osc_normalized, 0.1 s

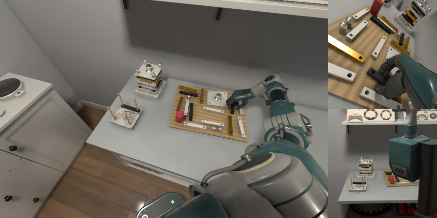R 369 -624 27, -2 0 -100, 67 75 -2, 28, tips 15 26 124, 24 69 125, 6 68 126, -10 40 66, -21 39 60. Base. Head -26 54. Camera 118 -39 672, 53 -26 -81, -44 -90 0

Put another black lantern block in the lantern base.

[0.000, 0.000, 0.000, 0.000, 0.000, 0.000, 0.44, 0.003, 0.024, 0.001, -0.009, -0.019, -0.001, -0.006, 0.001, -0.005, 0.000, 0.000, 0.000, 0.000, 0.000, 0.000, 0.000, 0.000, 0.000, 0.000, 0.000]
